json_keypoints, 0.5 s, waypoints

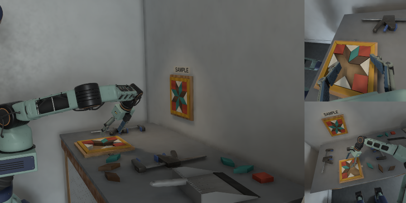R 494 150 83, -25 59 -77, 92 38 -1, 106. Base. Camera 13 -1426 472, 41 90 -14, 91 -42 -3
{"arm": {"points": [523.9, 79.8, 175.7, 435.9, 126.2, 83.8, 552.0, 174.6, 83.1]}, "base": [0.0, 0.0, 0.000]}

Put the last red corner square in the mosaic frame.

{"arm": {"points": [524.2, 79.2, 175.6, 436.1, 125.7, 83.8, 552.1, 174.1, 83.0]}, "base": [-0.1, -56.6, 0.000]}
